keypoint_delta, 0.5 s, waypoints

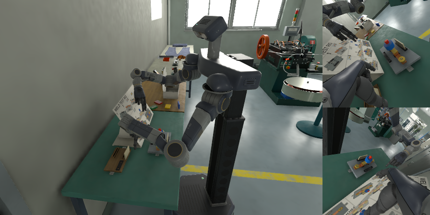R -146 611 1167, 0 100 0, 28 0 -96, 96, tips 15 -12 123, 24 106 124, 6 106 125, -10 40 66, -21 39 60. L -153 688 857, -4 100 1, -14 0 -99, 62, tips 15 6 124, 15 -99 125, 6 -43 74, -10 -40 66, -21 -39 59. Base. Camera 805, -1 47 88, 100 2 0

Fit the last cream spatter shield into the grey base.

R500500501500500499500500499t500500500i500500500m500500500r500500500l500500500 L426526497509501502511501493t500500500i500501500m500500500r500500500l501500499 B500500500
